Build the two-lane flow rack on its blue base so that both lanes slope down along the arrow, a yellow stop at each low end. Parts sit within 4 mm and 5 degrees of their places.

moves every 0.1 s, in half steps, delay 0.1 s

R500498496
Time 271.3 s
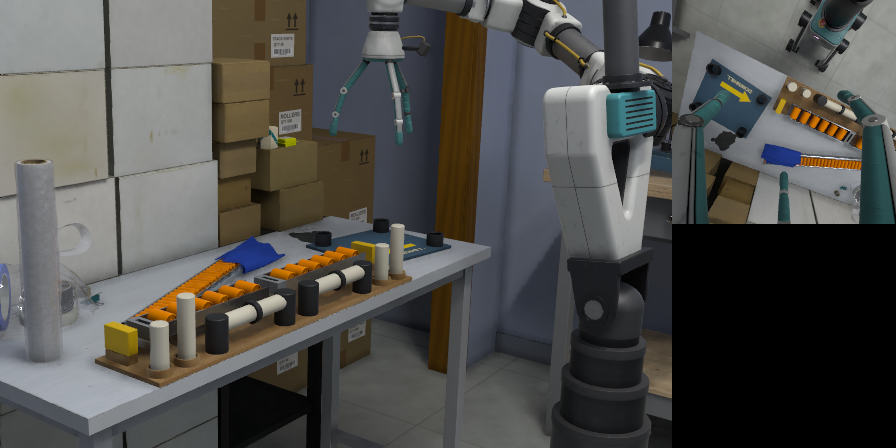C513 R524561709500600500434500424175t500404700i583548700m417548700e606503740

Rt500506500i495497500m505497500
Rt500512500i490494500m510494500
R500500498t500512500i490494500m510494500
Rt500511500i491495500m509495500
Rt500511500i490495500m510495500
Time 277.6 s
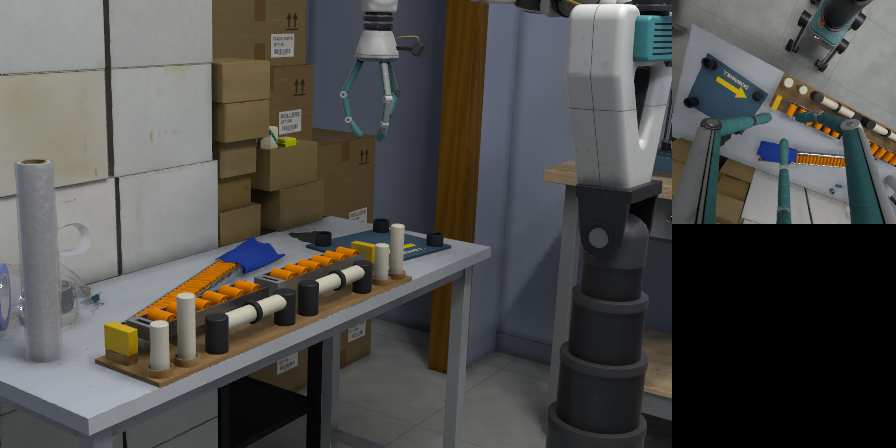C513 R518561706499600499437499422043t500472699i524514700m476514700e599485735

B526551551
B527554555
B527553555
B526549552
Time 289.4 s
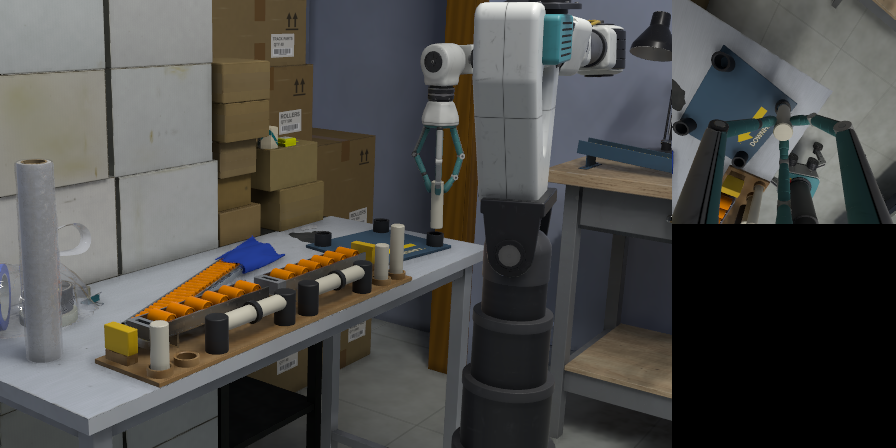C513 R561600767502600500581499441022t500481699i515508699m485509699e632517714

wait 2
R500494496
Rt500513496i483491493m517489493
hold
R500496496
hold
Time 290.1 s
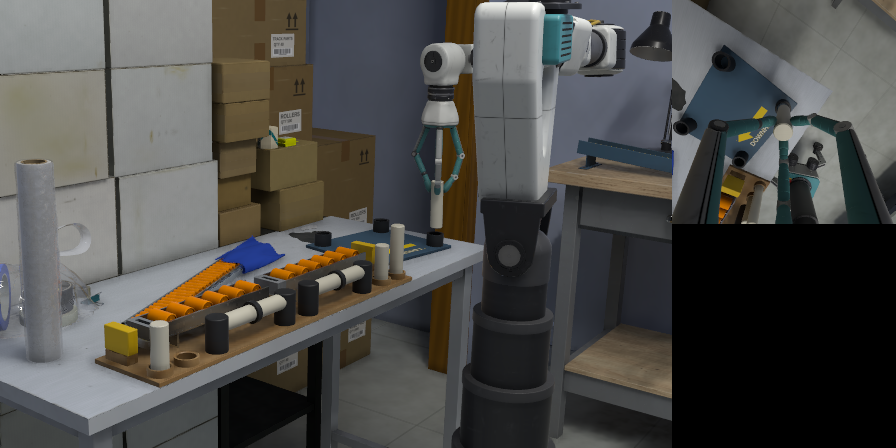C513 R561600767502600500581499441022t500481699i515508699m485508699e632517714

hold
R502500498498500502500
R502504500496500504500
R502510500
R502516498498500504500
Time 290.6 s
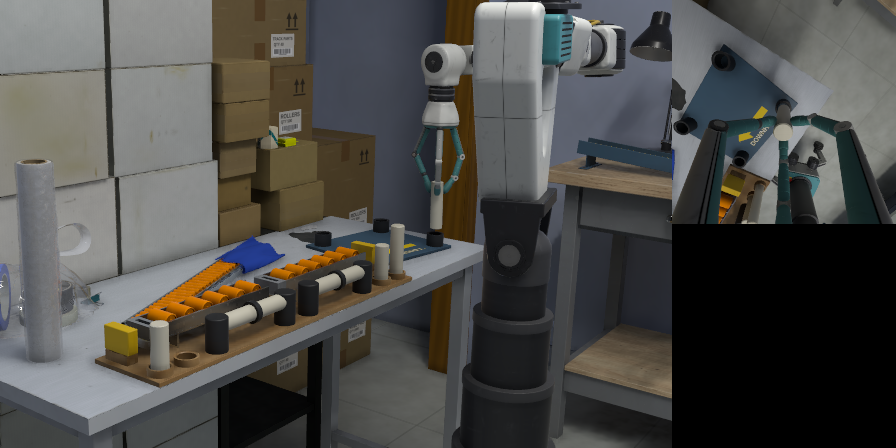C513 R561601767501600499581499441022t500481699i515508699m485508699e632517714

R502522496i484489493m517491493
R502526496
R502528496
R500528498
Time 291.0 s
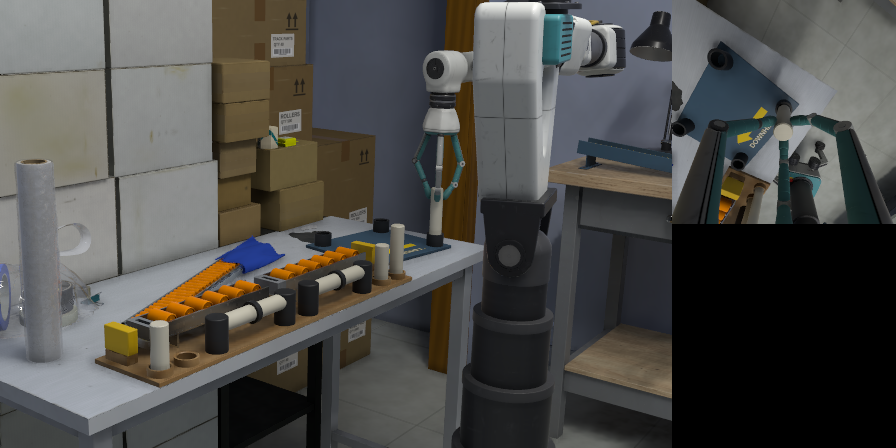C513 R561605767499600498581499441022t500481699i515508699m485508699e632517714

R500530496
R500528496
R500520496
hold
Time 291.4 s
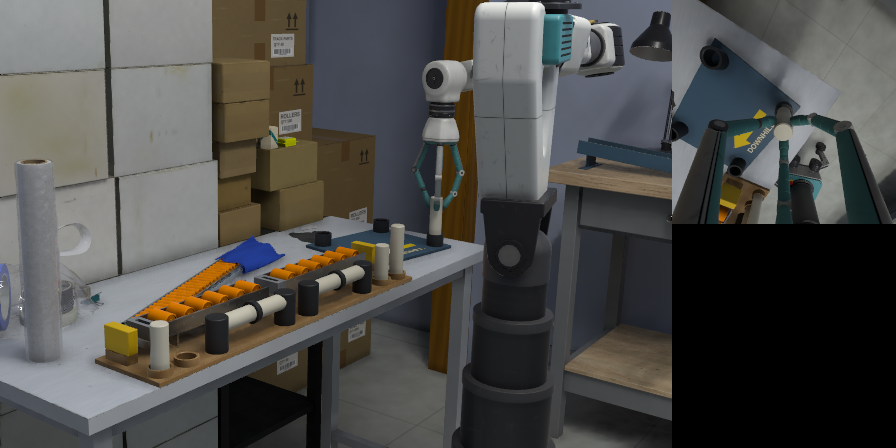C513 R561610767499600498581499441022t500481699i515508699m485508699e631516715

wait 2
R502500498
hold
Rt500506498i491495497m508495497
Rt500501500i500500501m500500501
Rt500499500i501500500m499500500
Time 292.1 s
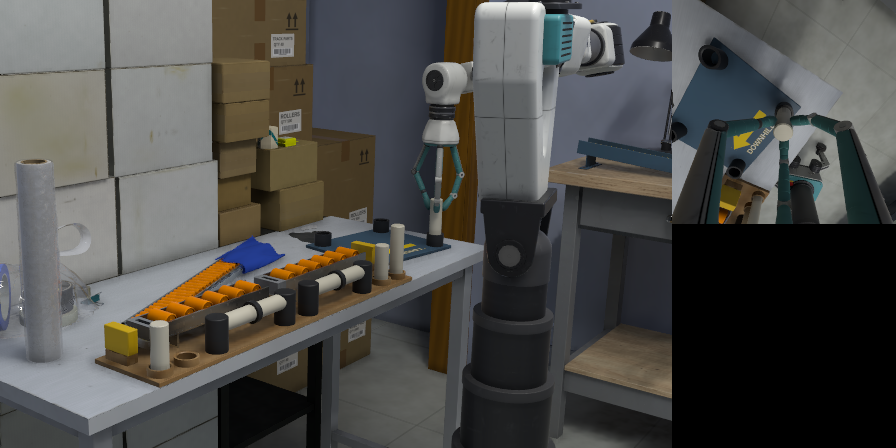C513 R561611767499600498581500441023t500481699i515508699m485509699e631516715

Rt500498500i502500500m499501500
Rt500498500i502500499m499501499
Rt500497500i502501500m498501500
Rt500496500i503502500m497502500
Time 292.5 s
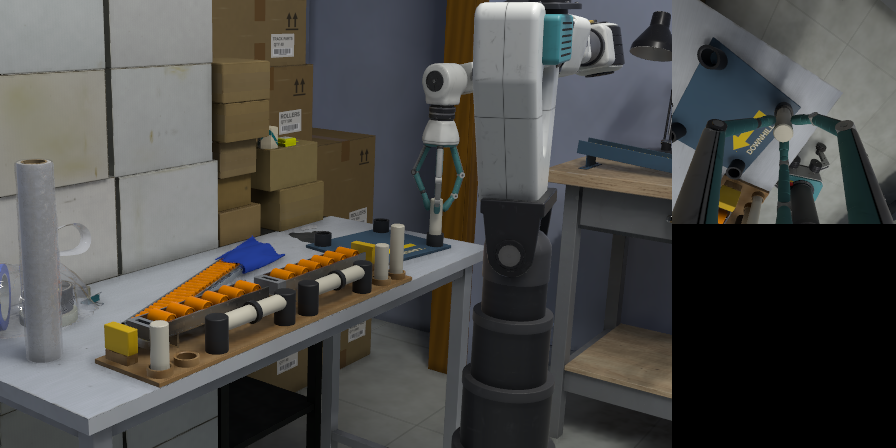C513 R561611767499600498581499441027t500479699i517509699m483510699e631516715

Rt500498500
Rt500499500i503502500m497501500
Ri502502500m498501500
R500484496t500499500m498501500
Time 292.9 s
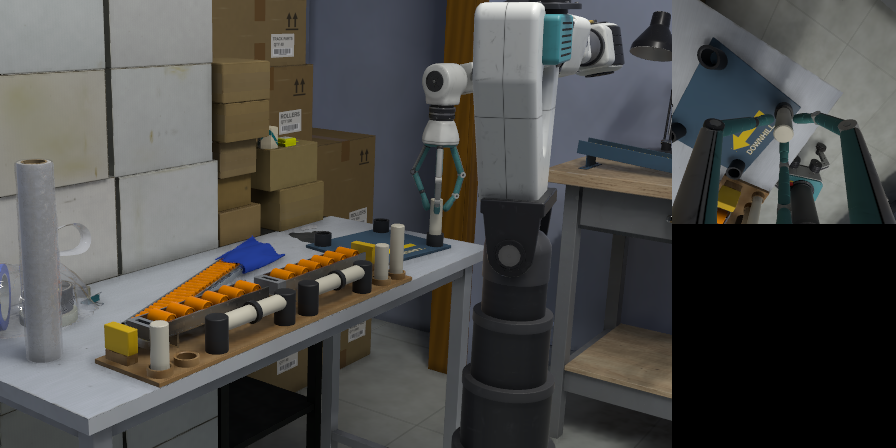C513 R561611767499600498581499441035t500476699i521511699m480512699e631516715

R500462496e502506498
R494432488e506506496
R486406474e506504496
R471400450t500497500i503502500m497502500e506502496
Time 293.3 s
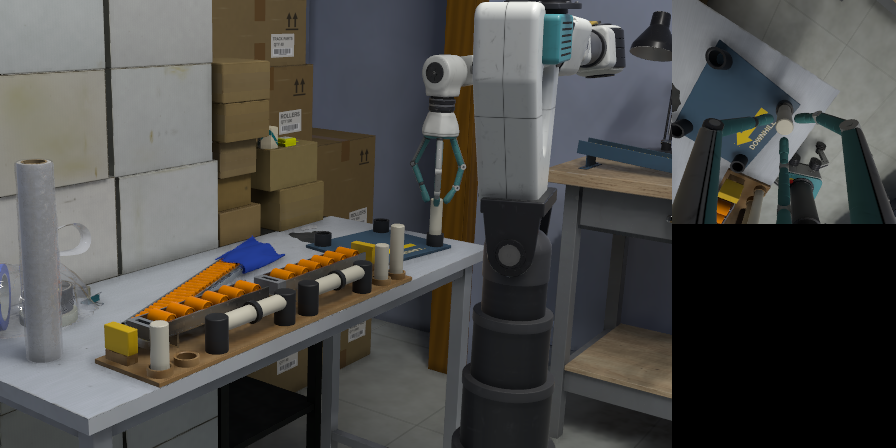C513 R561605766499600498581500441037t500475699i522512699m478513699e632517715

R453414421e500500500
R437442399m498501500e494498504
R430470387e484498510
R426490381
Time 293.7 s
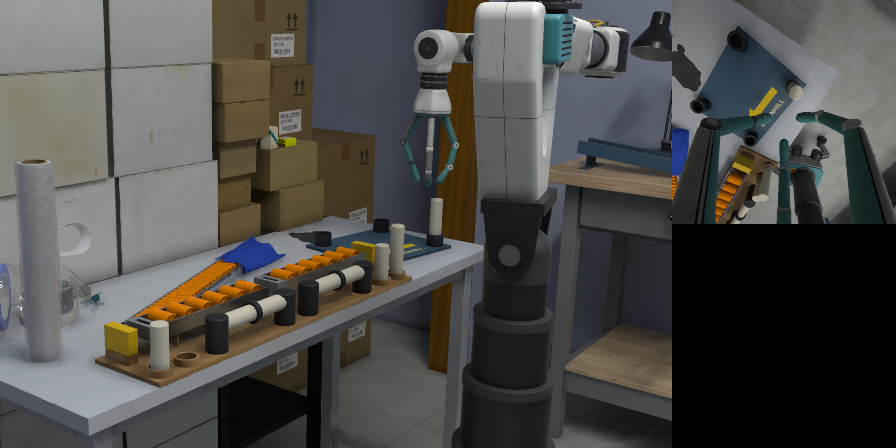C513 R553592754499600499581500441044t500472699i525514699m476514699e633517714

R424500377
R424504377
R424504377
R424504377
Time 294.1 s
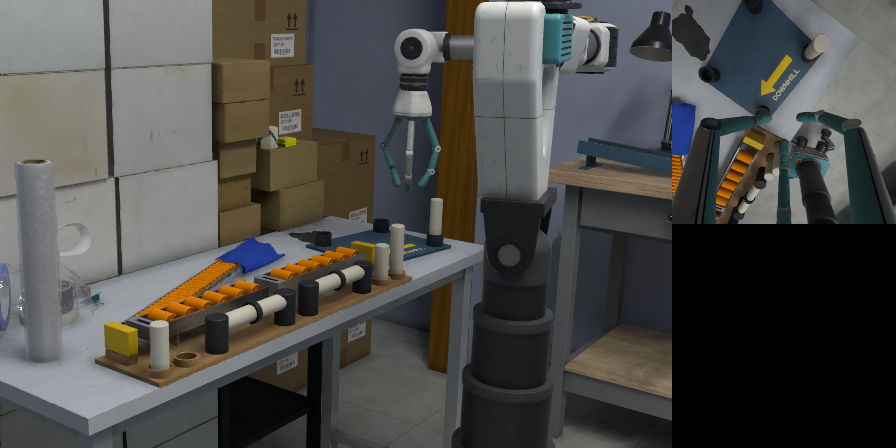C513 R540592734499600499581500441044t500472699i525514699m476514699e629515717

R424504377
R424504377
R426504377500500500500
R426504377
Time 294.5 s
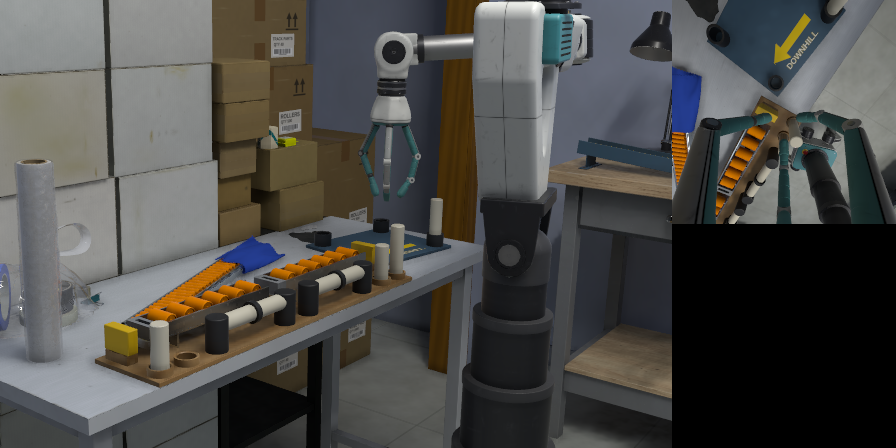C513 R528593714500600499581500441044t500472699i525514699m476514699e618512722

R426504377
R424504377e382476528
R424504377e370472522
R424504379
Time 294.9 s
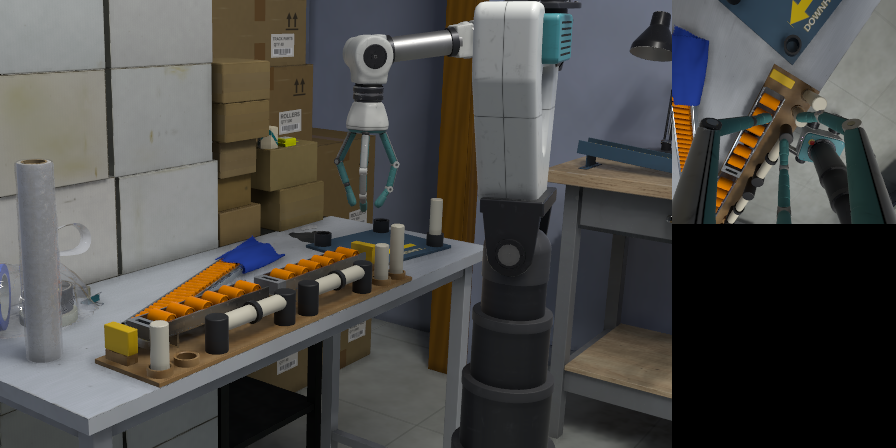C513 R515594694500600499581500441044t500472699i525514699m476514699e599509727

R426506379
R426504377
R426504377e348484482
R424504377
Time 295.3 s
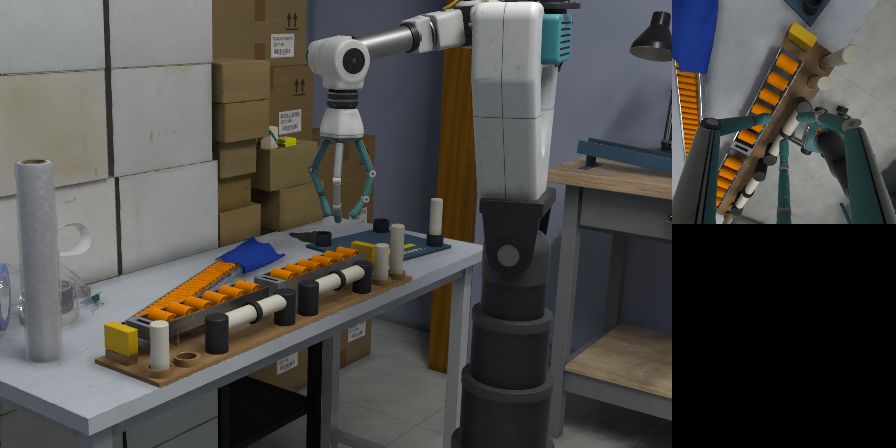C513 R503596674500600499581500441044t500472699i525514699m476514699e574504728

R424504377
R426504377
R426506377e361496444
R426506377e367500436
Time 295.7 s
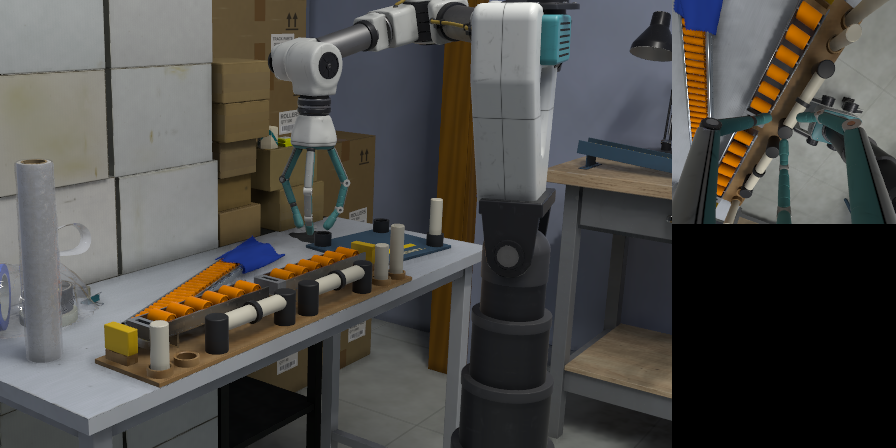C513 R489597651500600499581499441044t500472699i525514699m476514699e542502719

R424504377e373502428
R426504377e377508416
R426506377
R426506377
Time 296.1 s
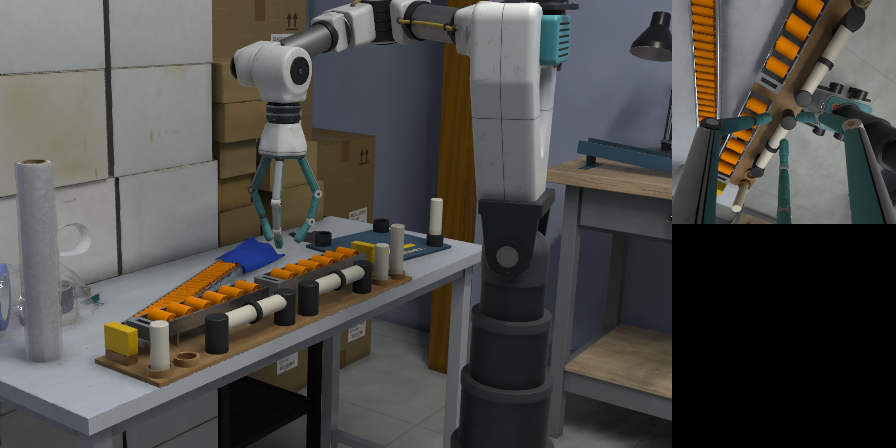C513 R478598634500600499581499441044t500472699i525514699m476514699e525502709

R424506379502500502500
R426506379
R426504377
R426504377
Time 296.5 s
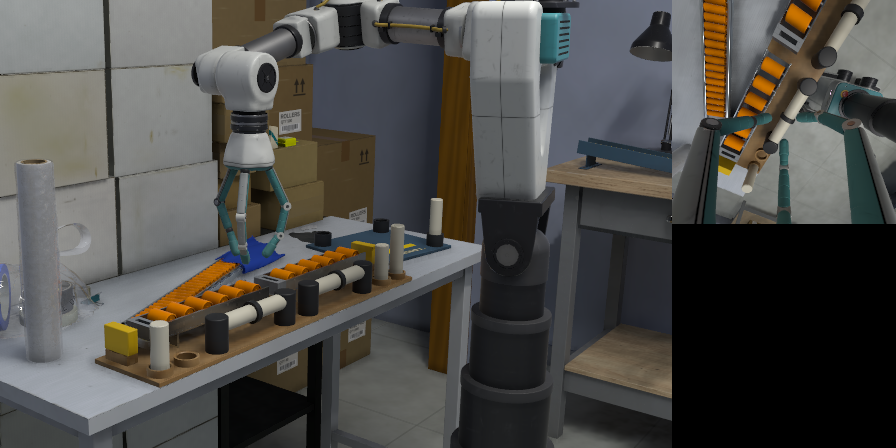C513 R465599614500600500581500441044t500472699i525514699m476514699e507504692

R426506379e432516387
R426506379e440516385
R424506379e446514379
R426506379e452522375
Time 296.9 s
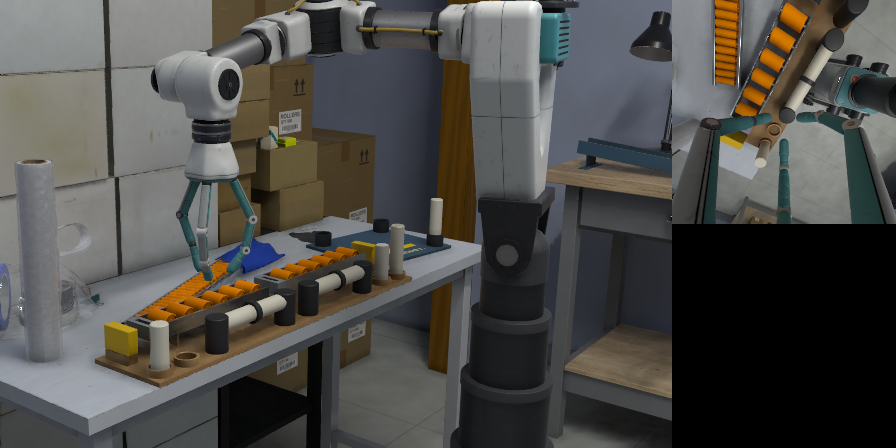C513 R453600594500600500581500441044t500472699i525514699m476514699e495507672

R428510381e460528373
R436514393e470528382
R447522413
R465526441
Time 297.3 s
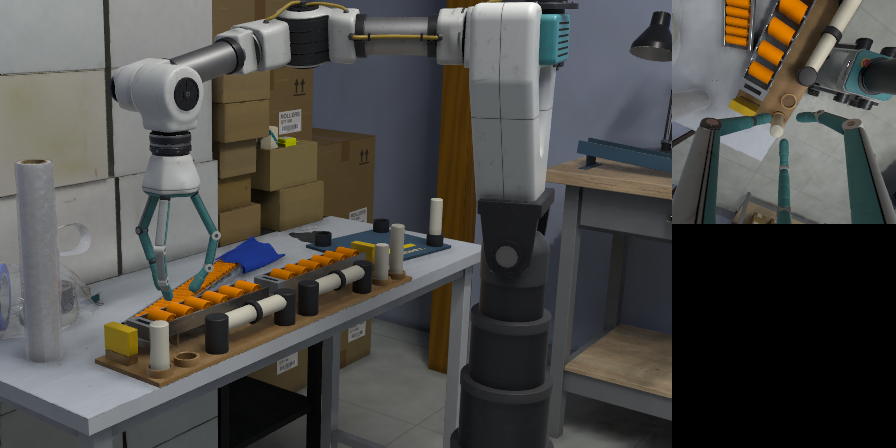C513 R441602575500600500581500441044t500472699i525514699m476514699e488511651

R482530468
R492522486
R500514496
R502504498500500500500
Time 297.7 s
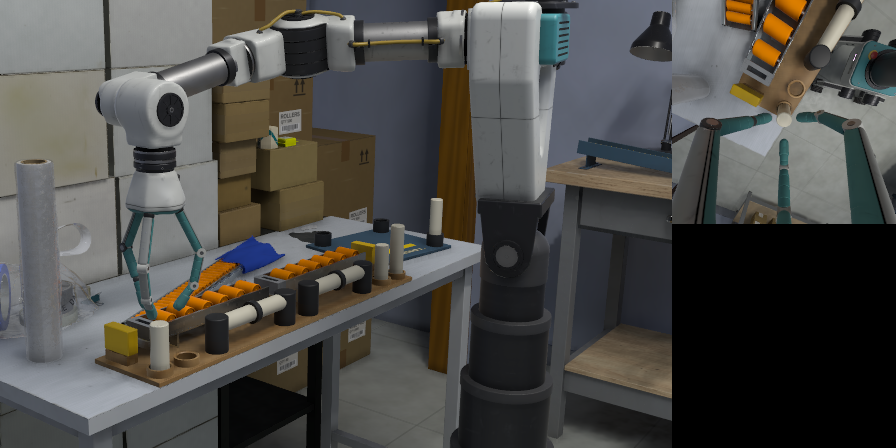C513 R438607569500600500581500441044t500472699i525514699m476514699e487515642

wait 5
R502500500
hold
hold
R502510500
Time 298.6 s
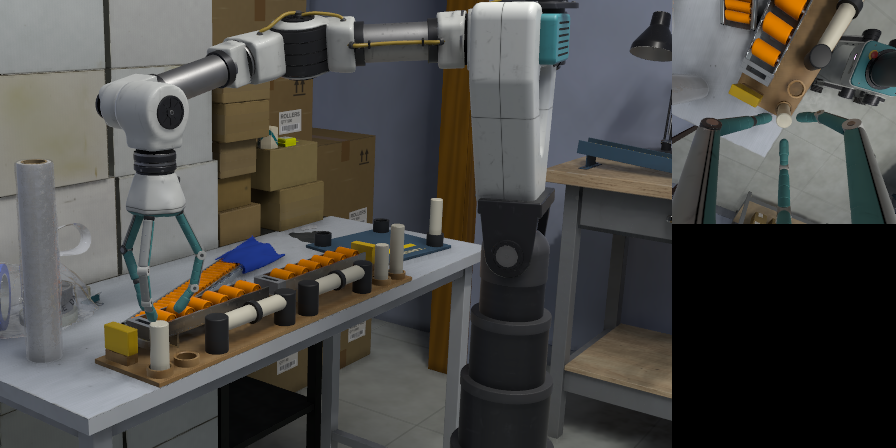C513 R438608570500600500581500441044t500472699i525514699m476514699e487515642

R502524502
R502538502
R502546500
R502546498
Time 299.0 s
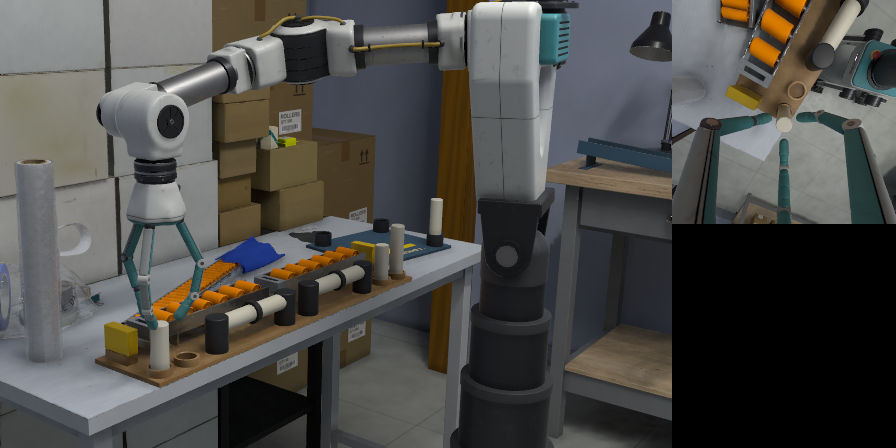C513 R438612570500600500581500441044t500472699i525514699m476514699e487517642

R502536498
R502522498
hold
hold
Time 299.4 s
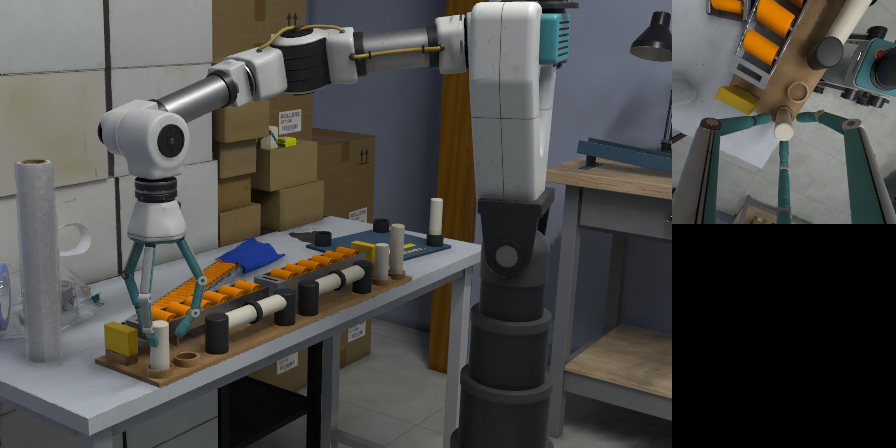C513 R438618570500600500581500441044t500472699i525514699m476514699e487521641

Rt500502500i498499500m502499500
Rt500504500i496498500m504498500
Rm504498500
Rt500504500i496498500m504498500
Rt500504500i496498500m504498500
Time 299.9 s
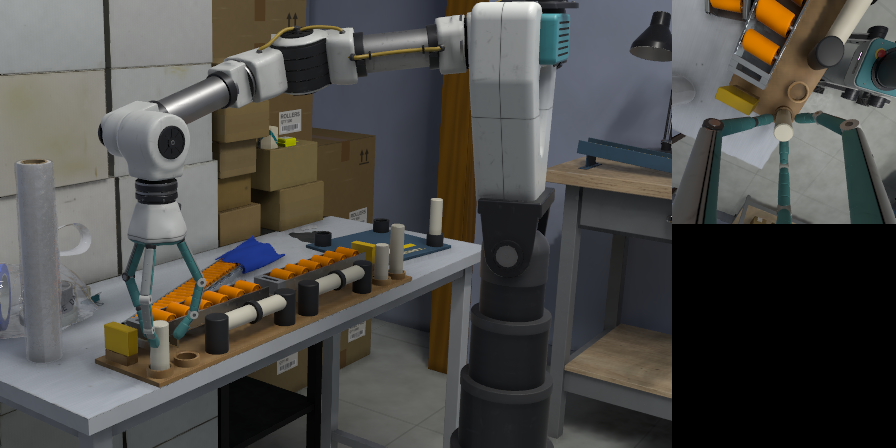C513 R438618570500600500581500441037t500475699i521512699m479512699e487521641

Rm504498500
Rt500504500i496498500m504498500
Rt500504500i497498500m504498500
Ri497498500m504497500
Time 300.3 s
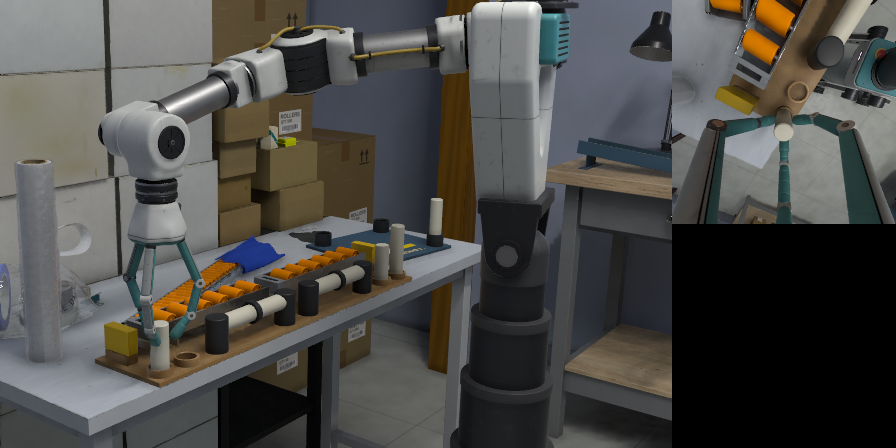C513 R438618570500600500581500441027t500480699i517510699m483510699e487521641

Rt500499500i499500500m501499500
Rt500505498i493496497m507495497
Rt500510497i487492495m513492495
Rt500514496i483490494m517490493
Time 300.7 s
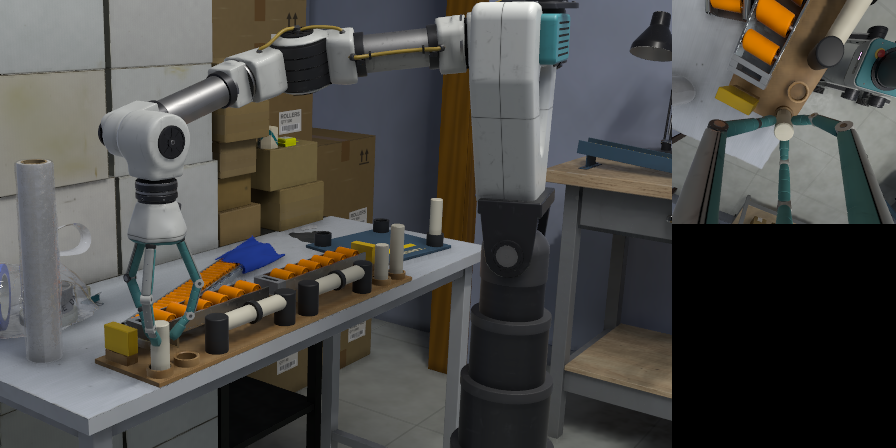C513 R438618570500600500581500441025t500480699i516509699m484510700e487521641

hold
hold
R502476500t500508498i490494497m511493496
R502450502
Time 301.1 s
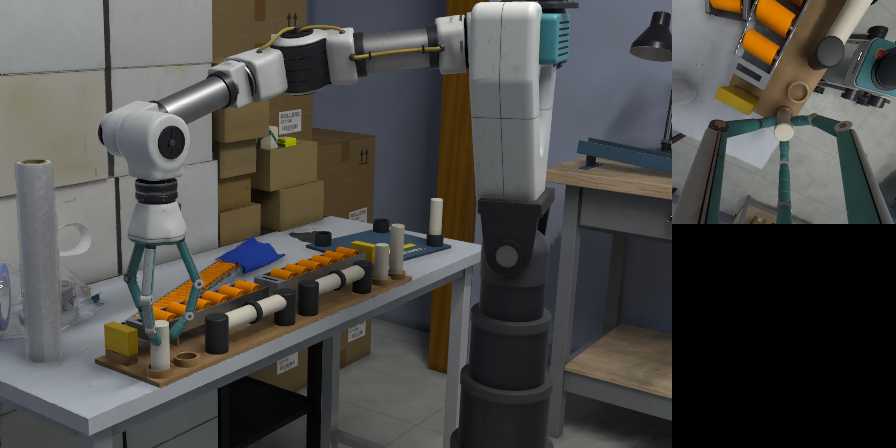C513 R438618570500600500581500441023t500482699i515509699m485509699e487521641

R508414512
R518396528
R535398557
R551418583
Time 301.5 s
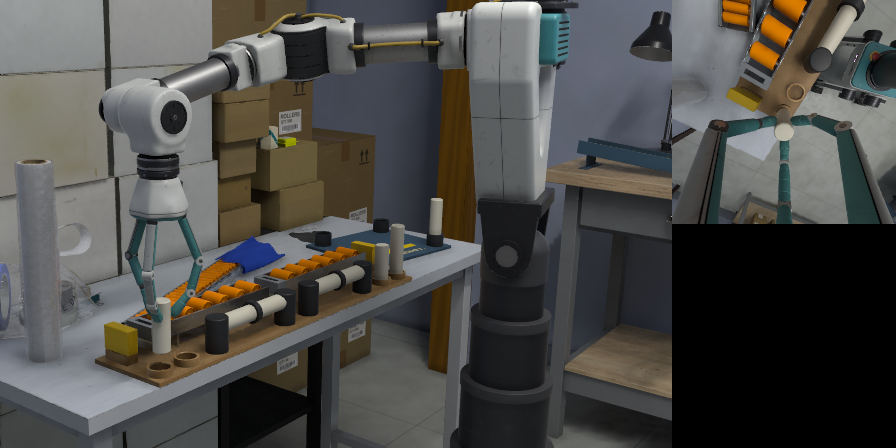C513 R439607572500600500581500441023t500482699i515509699m485509699e487514645

R562448605
R568474617t500509497i488493496m511492496
R570490621t500511497i487492495m513491495
R572498623
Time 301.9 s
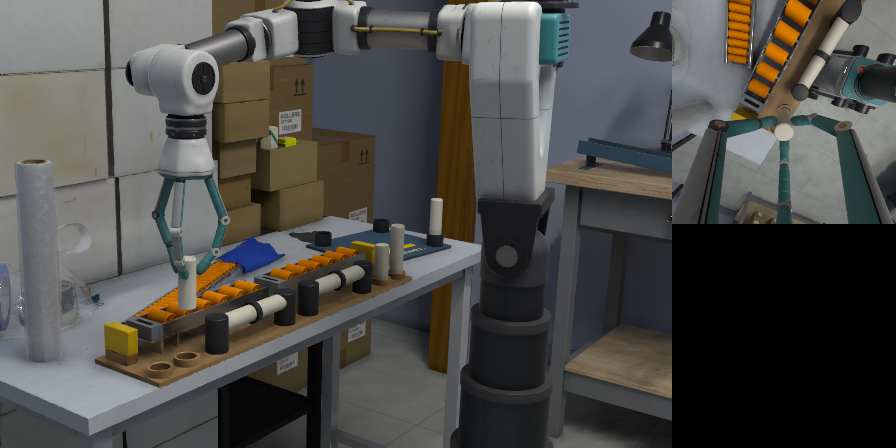C513 R448597588499600500581501441023t500482699i515509699m485509699e491507664

R572500621
R574502621e572490615
R572502621e580486611
R572500621
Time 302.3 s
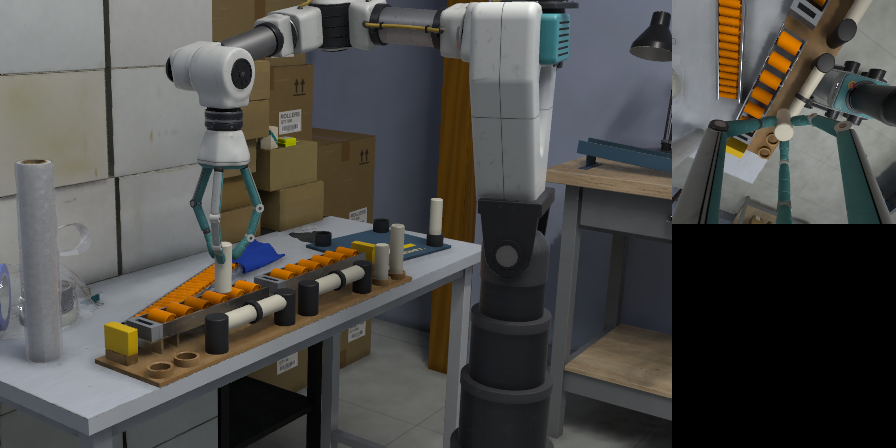C513 R459597608499600500581500441023t500482699i515509699m485509699e502505685

R572500621
R572500621
R572500621
R570500621
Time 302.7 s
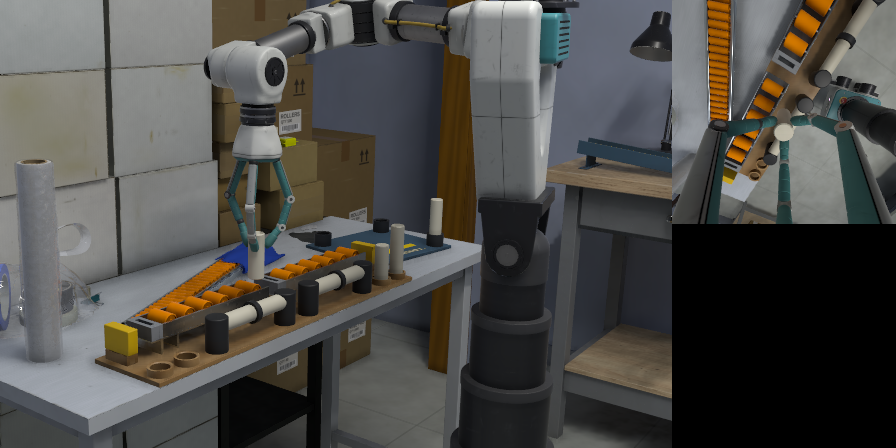C513 R470597629499600500581500441023t500482699i515509699m485509699e517503702

R572502619
R572502619e633500576
R572500619e639500568
R570500621e641498558
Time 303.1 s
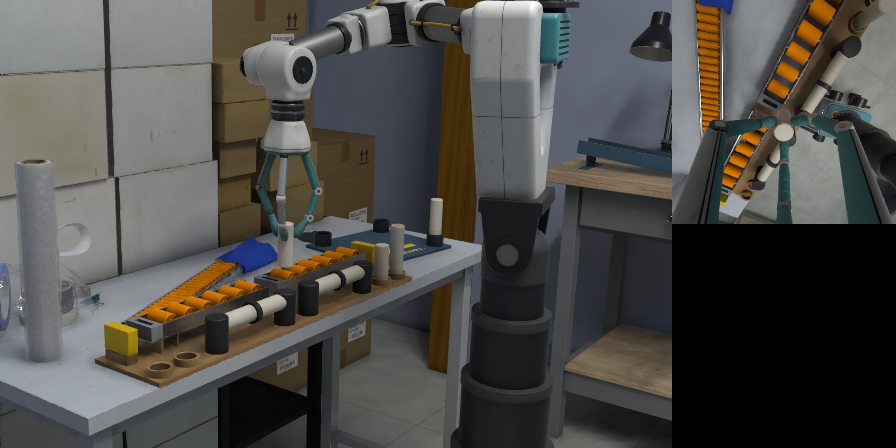C513 R482598650500600500581500441023t500482699i515509699m485509699e537504717

R572500621
R570500621t500508497i490494496m510492496
R572500619
R572500619
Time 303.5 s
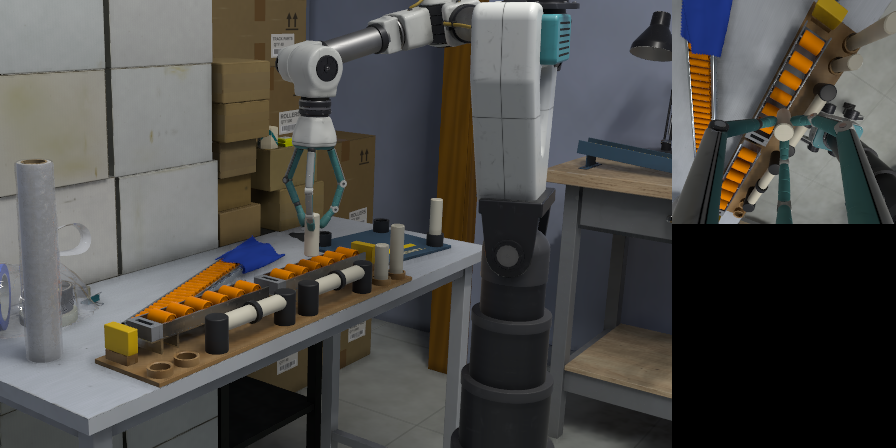C513 R493598671500600500581500441023t500482699i515509699m485509699e560504726

R572500621502500500500t500509498m511493496
R570500621
R570500621
R572500621
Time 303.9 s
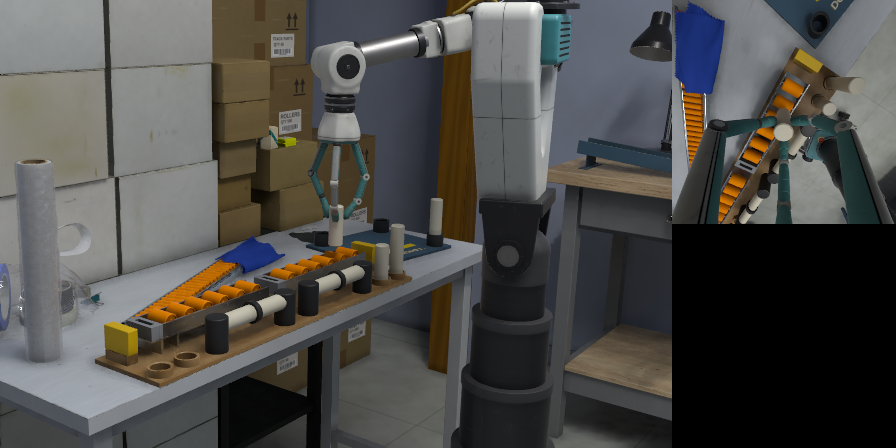C513 R504599692499600500581500441023t500481699i515509699m485509699e583507729

R572500621
R572500621
R570506619
R566512613
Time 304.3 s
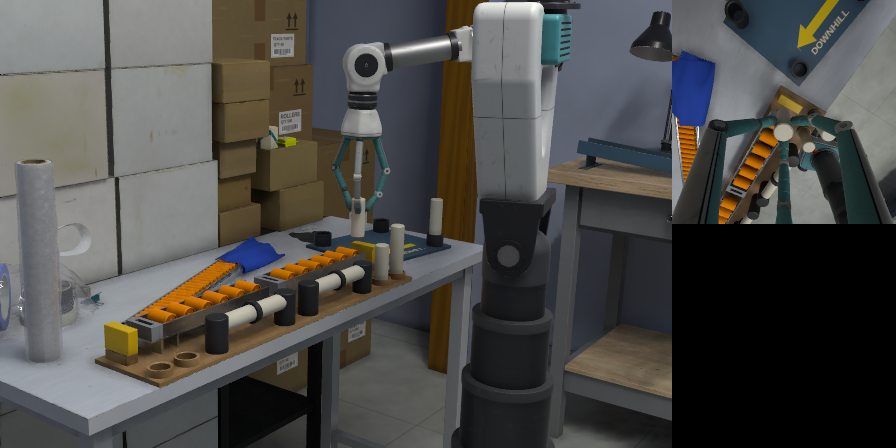C513 R517599715499600500581500441023t500481699i515509699m485509699e606511726

R555526591
R539536565
R522536534
R510532514
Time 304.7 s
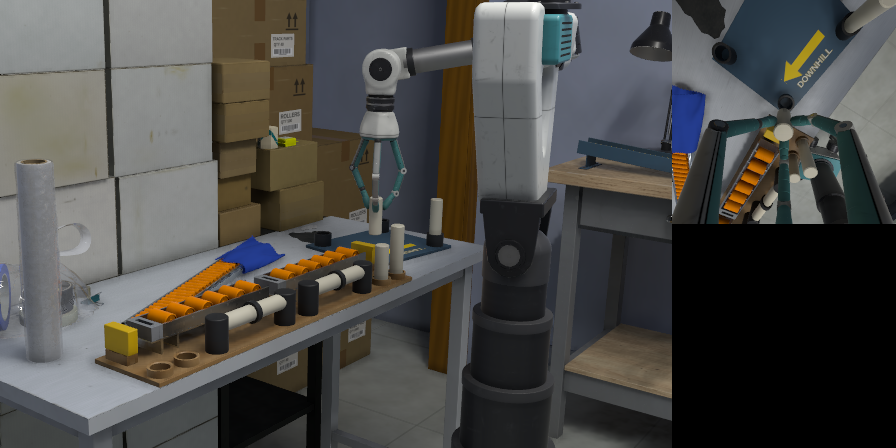C513 R525603729500600500581500441023t500481699i515509699m485509699e612512724

R504520502
hold
hold
hold
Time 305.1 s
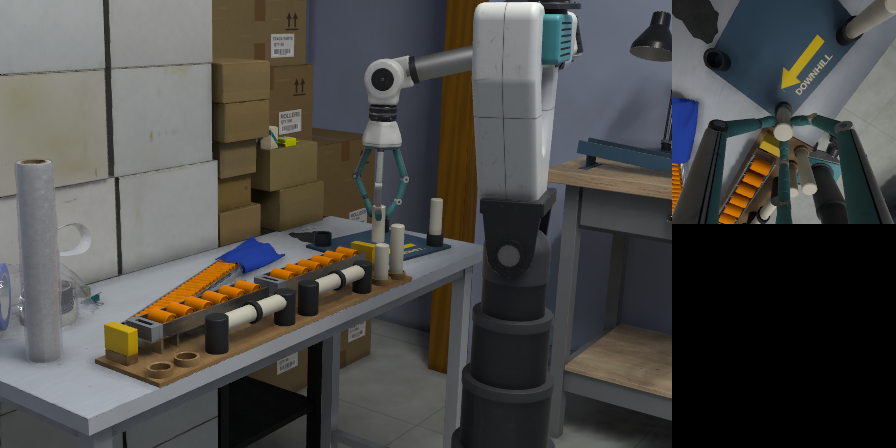C513 R526608731500600500581500441023t500481699i515509699m485509699e612512724

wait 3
R500496496
hold
hold
R500500496
R498504496500498502500i491493497
R500510496
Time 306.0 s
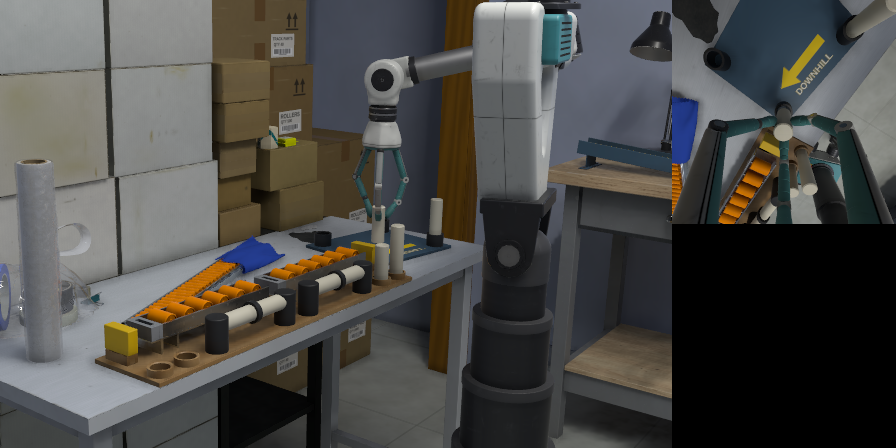C513 R526608731500600500581500441023t500481699i515509699m485509699e612512724

R500514496
R500518496
R500522496
R500526498
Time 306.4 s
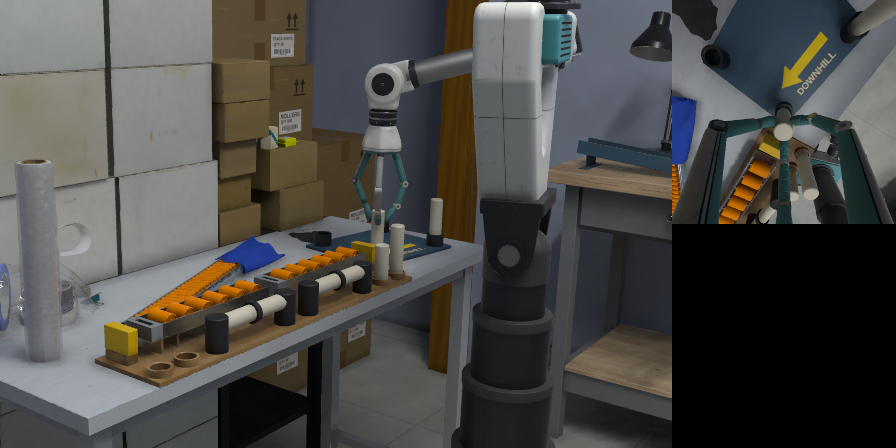C513 R526611731499600500581501442023t500481699i516508699m485509699e612512724

R502528498
R502530498
R502528496
R500520496
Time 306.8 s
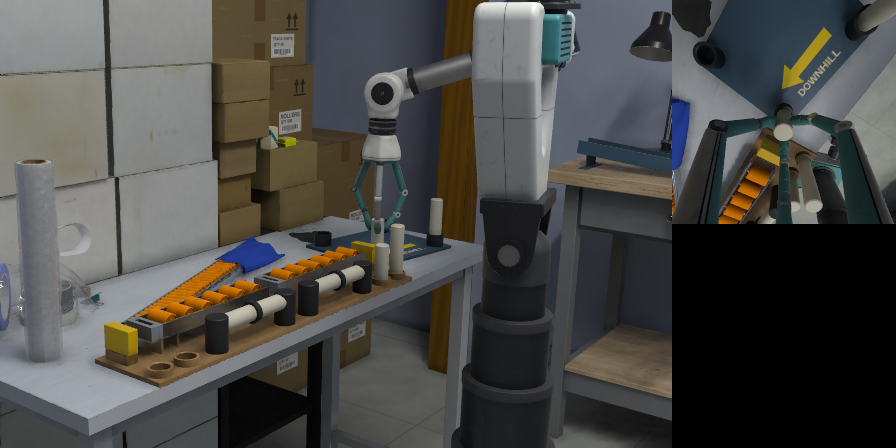C513 R526615731499600500581501442023t500481699i516508699m485509699e610512724

hold
hold
Rt500510497i488494496m510491496
Rt500511496i487493495m512490495
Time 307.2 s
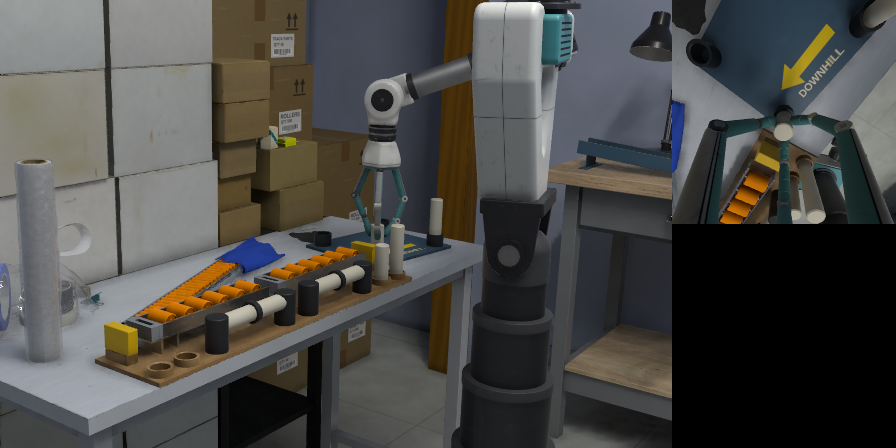C513 R526618731499600500581501442023t500481699i516508699m485509699e609513725

Rt500512496i485492494m514489494
Rt500506499i493496498m507495498
Rt500500501i500500501m500501500
Rt500499500i501500500m499501500
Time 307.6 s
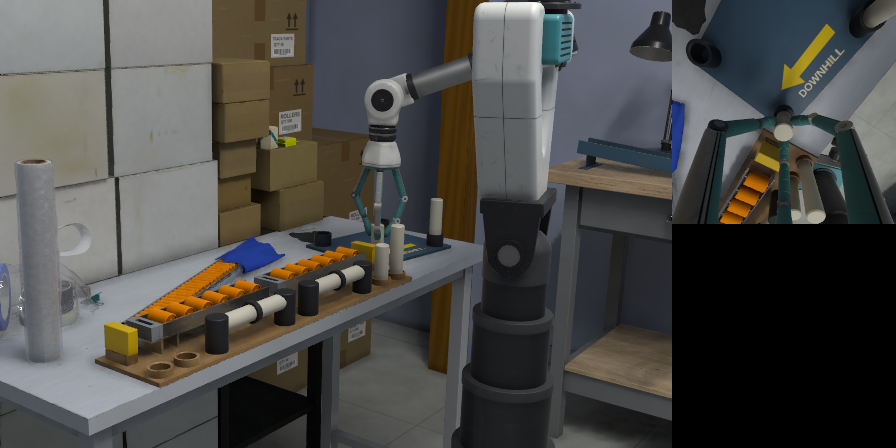C513 R526618731499600500581501442023t500481699i516508699m485509699e609513725

Rt500498500i501501500m498501500
Rt500498500i502501500m498501500
Rt500497500i502501500m497501500
Rt500497500i503502500m497502500
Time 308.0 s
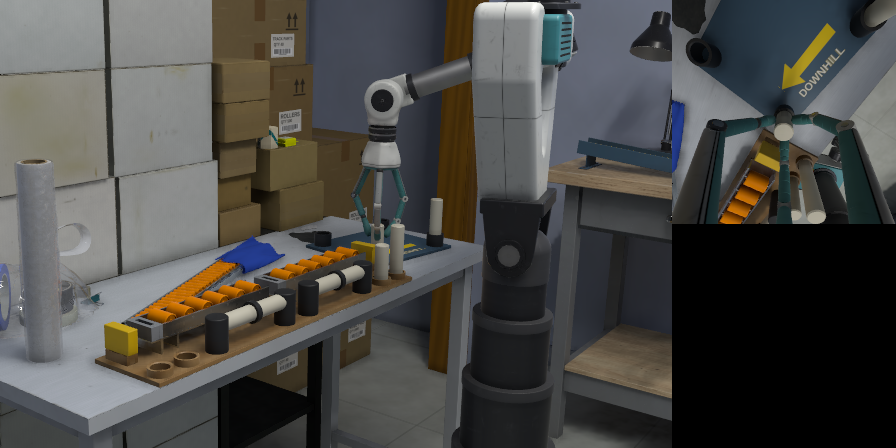C513 R526618731499600500581501442029t500479699i518510699m483511699e609513725

Rm497501500
Ri502502500m497501500
Rt500499500i502501500
R502484498i501501500
R502462496
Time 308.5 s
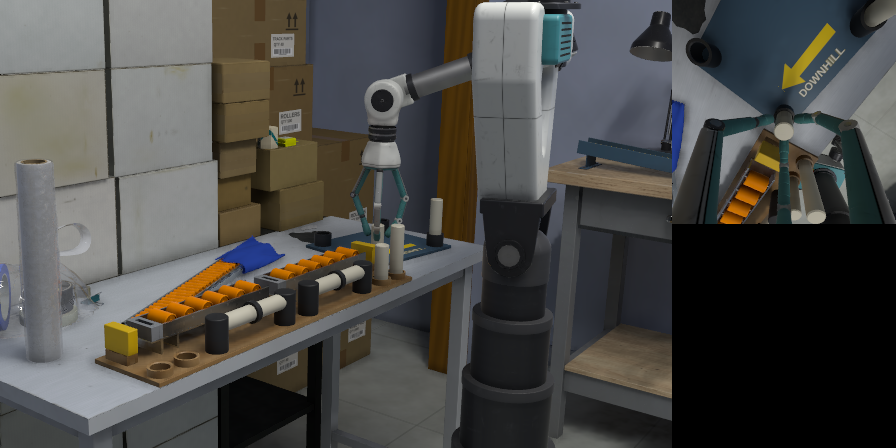C513 R526618731499600500581501442036t500476699i521512699m479512699e609513725

R504434486t500499500
R508408468
R517400442t500497500i503502500m497502500
R523410412500502498500
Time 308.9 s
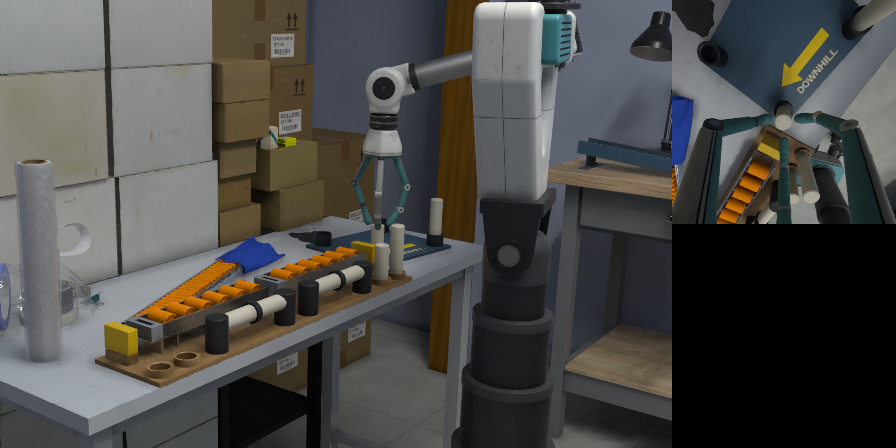C513 R526610729499600500581501442037t500475699i522512699m479512699e613512724

R530430390
R532452378
R530474384
R525496402
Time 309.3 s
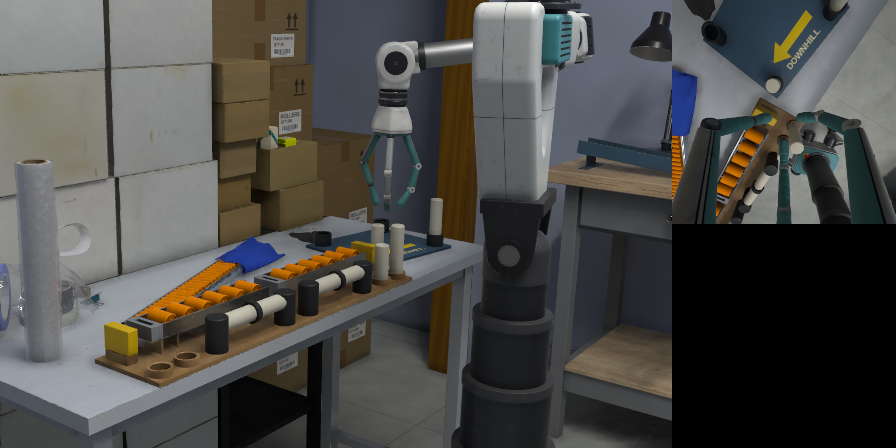C513 R530597714499600501581501441044t500472699i525514699m476514699e619511722

R519512432498500498500
R511522462
R504520482
R502512494
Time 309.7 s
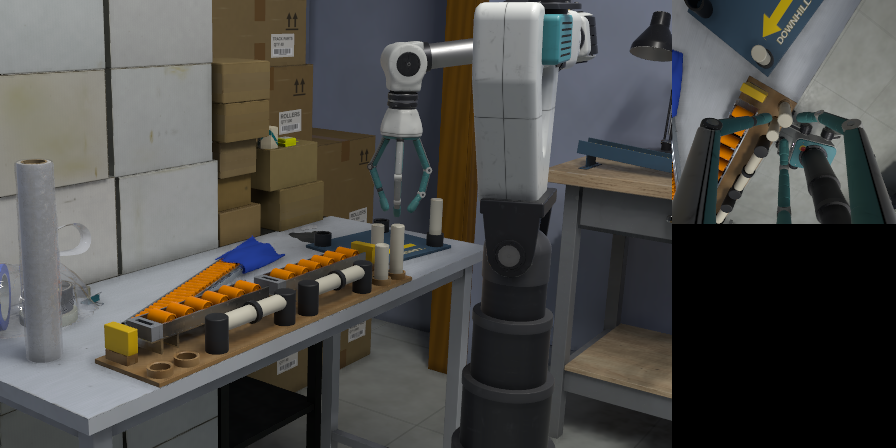C513 R534598701500600500581501441044t500472699i525514699m476514699e619511721

R500504496
hold
hold
hold
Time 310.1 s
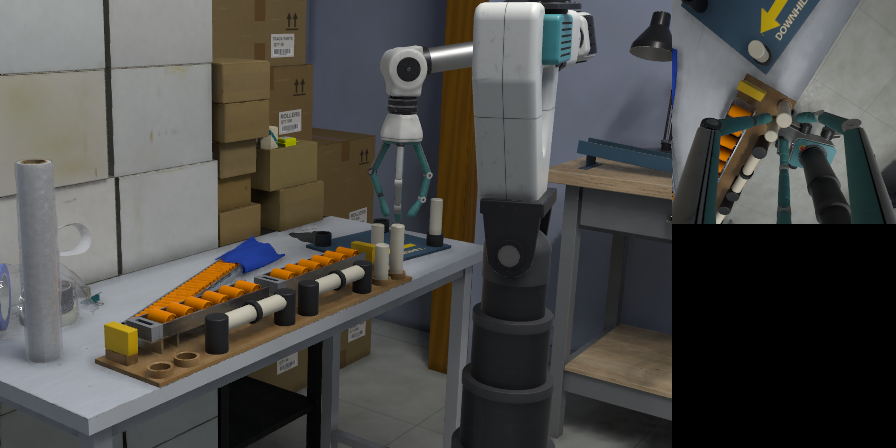C513 R534600700500600500581500441044t500472699i525514699m476514699e619511721

R502510498
R502522500
R502538500
R500546500
R500544498
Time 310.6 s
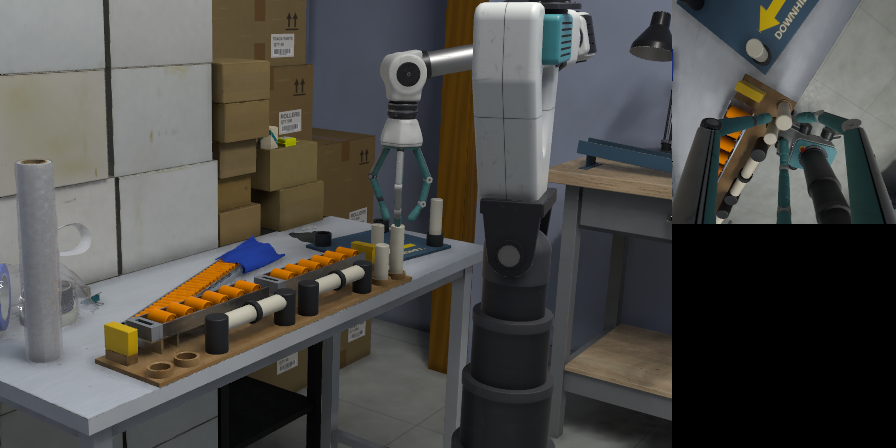C513 R534603701500600500581500441044t500472699i525514699m476514699e618511722

R502536498
R502520498
R502510498
hold
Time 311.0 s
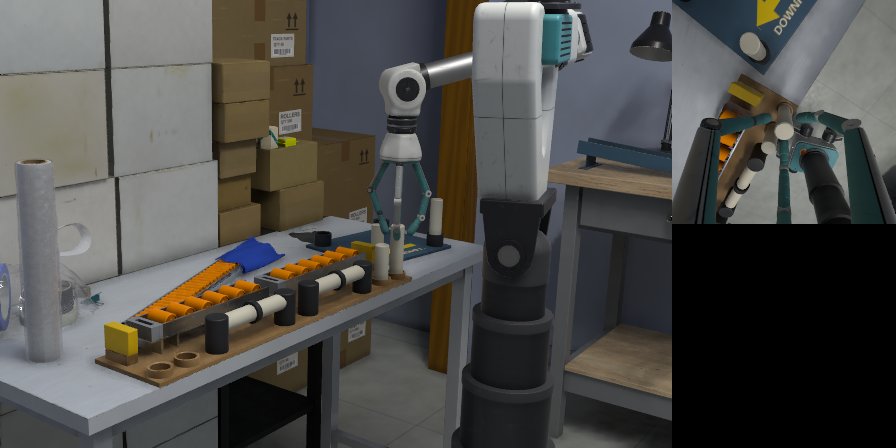C513 R534610701500600500581500441044t500472699i525514699m476514699e617512722

Rt500502500i498499500m502499500
Rt500504500i496498500m504498500
hold
Rt500504500i496498500m504498500
